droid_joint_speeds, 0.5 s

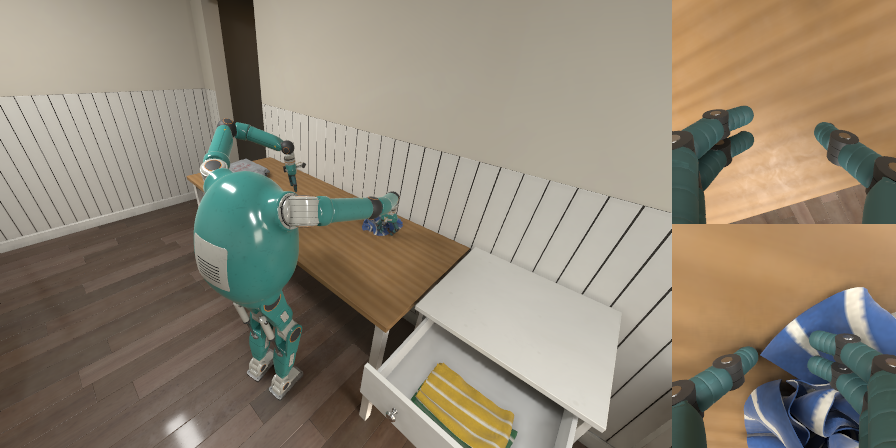R joints 75 40 -73 35 91 -65 -87, 647 -321 818, 18 6 -98, -10 99 5, 40, tips 0 -30 144, 12 28 146, -12 27 146. L joints 112 67 -103 108 -81 65 -70, 476 202 1005, 18 -1 -98, -63 -77 -11, 49, tips 0 34 145, 12 -32 147, -12 -33 147. Torso joints 487. Base. Camera -637 -774 1666, 73 45 -52, 55 -83 5

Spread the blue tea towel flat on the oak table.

[0.00, -0.01, 0.00, 0.01, -0.01, 0.00, 0.02, 0.87, 0.000, 0.010, 0.000, 0.000, -0.011, 0.000, 0.000, -0.011, 0.000, 0.00, 0.00, 0.00, 0.00, 0.00, 0.00, 0.00, 0.61, 0.000, 0.000, 0.000, 0.000, 0.000, 0.000, 0.000, 0.000, 0.000, 0.000, 0.000, 0.000, 0.000]
